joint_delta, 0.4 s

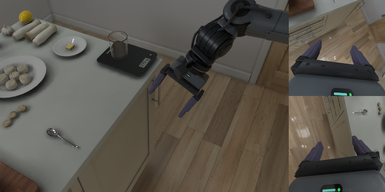R joints -35 21 34 114 -68 -29 162, 291 -395 1093, 46 26 -85, 87 -34 37, 94. L joints 15 31 -43 107 -60 -32 -120, 371 14 1124, 13 -60 -79, -83 -50 24, 94. Torso joints 757. Base. Camera 237 101 1650, 16 -66 -73, -98 -21 -2

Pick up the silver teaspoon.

R500499499500500500500500 L500501500500499500500500 B484412618
